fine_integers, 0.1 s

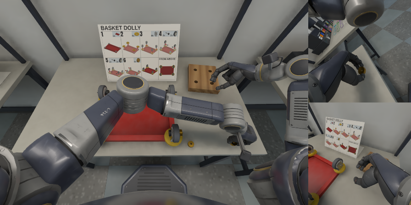R 458 -261 193, -10 57 -82, 98 17 0, 29, tips 15 25 125, 24 69 125, 6 69 125, -10 40 66, -22 39 60. L 258 -344 46, 0 0 -100, 0 100 0, 19, tips 14 -28 124, 24 -62 125, 6 -62 125, -10 -41 57, -22 -41 52. Base. Head 0 57. Camera 103 -3 598, 54 0 -84, 0 -100 0
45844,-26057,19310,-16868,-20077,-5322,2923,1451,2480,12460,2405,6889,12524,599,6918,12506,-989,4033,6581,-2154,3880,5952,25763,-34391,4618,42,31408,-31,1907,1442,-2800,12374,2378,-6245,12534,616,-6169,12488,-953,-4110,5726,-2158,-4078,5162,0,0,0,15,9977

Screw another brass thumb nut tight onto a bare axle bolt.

45842,-26032,19297,-16874,-20079,-5317,2954,1417,2443,12462,2399,6930,12563,635,6991,12510,-994,4032,6521,-2106,3888,5890,24753,-30886,6454,41,31415,-4,409,1632,-4388,11896,2225,-5342,12242,590,-5500,12213,-1055,-4197,5650,-2127,-4082,5144,-15,19,0,17,9971
